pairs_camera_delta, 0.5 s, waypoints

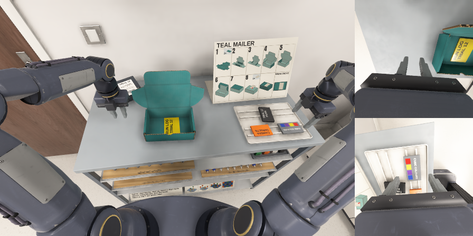R 527 -2 678, 0 62 79, 8 79 -61, 78. L -239 -13 662, 0 61 79, 100 -4 3, 30. Base. Head 0 52. Camera 1494, 0 -61 -79

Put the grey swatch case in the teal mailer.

R: position x=+0 y=+45 z=+60 rotation rx=-0.1 ry=-0.3 rz=-0.4 | L: position x=+0 y=+0 z=+0 rotation rx=-0.1 ry=+0.0 rz=+0.0 | base forward=+0 left=+0 turn_left=+0.0 | head pan=-0.1 tilt=+0.0
